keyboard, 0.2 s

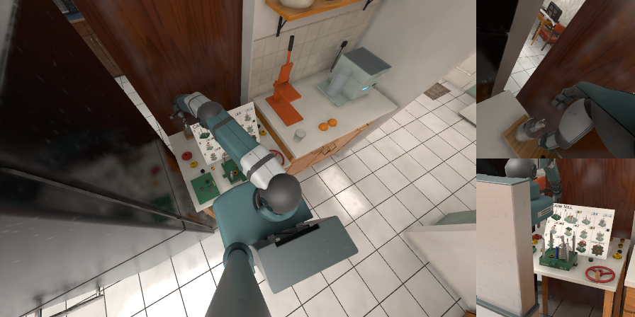R -365 819 695, 2 100 -3, -62 4 78, 63, tips 15 8 124, 24 86 126, 7 86 125. Base. Camera 1006, 0 90 44, 100 0 0

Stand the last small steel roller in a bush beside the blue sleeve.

-
